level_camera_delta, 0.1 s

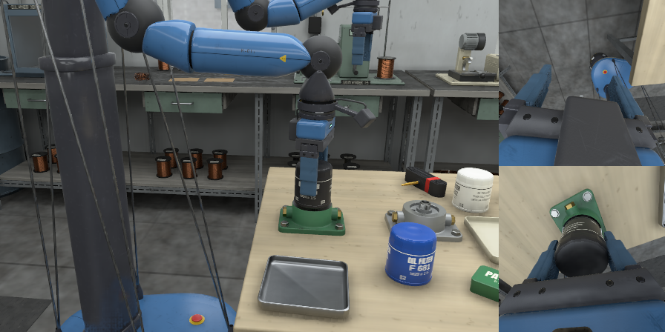R 119 310 773, 0 100 0, -36 0 -93, 69. L 311 144 1272, 0 100 0, -42 0 -91, 94. Base. Camera 398, 0 34 94, 100 0 0

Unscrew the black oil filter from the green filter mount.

R500495500500496500480 L499500501500500500500 B500500500
